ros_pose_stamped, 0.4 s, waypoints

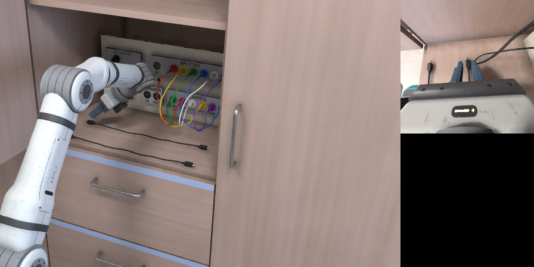R 666 178 47, 1 74 -67, 100 -2 0, 20. Base. Camera -530 -619 655, 85 31 -43, 36 -93 5
pose: {position: {x: 0.6657, y: 0.1776, z: 0.0467}, orientation: {x: -0.651, y: -0.641, z: -0.290, w: 0.286}}
gripper: {position: 0.0197}
base: {forward: 0.0000, left: 0.0000, turn_left: 0.000}

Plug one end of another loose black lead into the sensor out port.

pose: {position: {x: 0.6662, y: 0.1917, z: 0.0163}, orientation: {x: -0.649, y: -0.643, z: -0.289, w: 0.287}}
gripper: {position: 0.0195}
base: {forward: -0.0001, left: 0.0000, turn_left: 0.000}
